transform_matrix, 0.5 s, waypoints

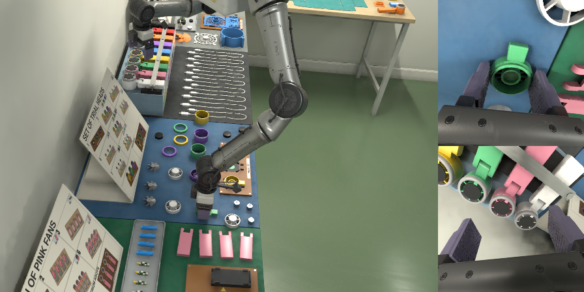R 150 -261 247, 0 -7 -100, -7 99 -7, 94. L 312 406 20, 0 0 -100, 67 74 0, 56. Base. Camera 1015 1210 1182, -52 -57 -64, -78 62 9
right matrix: -0.998 -0.070 0.004 0.150 -0.070 0.995 -0.074 -0.261 0.002 -0.074 -0.997 0.247; gripper: 0.094
left matrix: -0.743 0.669 -0.004 0.312 0.669 0.743 -0.001 0.406 0.002 -0.003 -1.000 0.020; gripper: 0.056
base: 0.000 0.000 0.000

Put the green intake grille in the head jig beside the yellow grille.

left matrix: -0.749 0.663 -0.002 0.295 0.663 0.749 0.000 0.396 0.001 -0.001 -1.000 0.062; gripper: 0.046
